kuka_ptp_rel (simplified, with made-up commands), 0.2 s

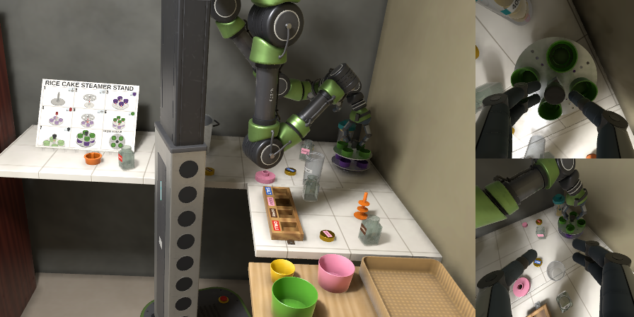R joints -6 -5 138 66 -108 69, 430 -20 1247, 53 55 -64, 72 -70 0, 54, tips 0 -36 145, 12 35 147, -12 35 146. L joints -5 34 60 32 -70 123, 701 113 1027, -1 2 -100, 54 -84 -2, 42, tips 0 30 145, 12 -29 146, -12 -30 147. Torso joints 817. Base. Camera -481 -1343 1708, 36 84 -41, 93 -36 8

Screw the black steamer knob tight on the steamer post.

R: PTP_REL {A1 -0.03, A2 0.04, A3 -0.05, A4 -0.02, A5 0.01, A6 0.01}
R: GRIP(54.5)
L: PTP_REL {A1 -2.04, A2 -1.87, A3 3.05, A4 -13.29, A5 6.00, A6 23.09}
L: GRIP(42.6)
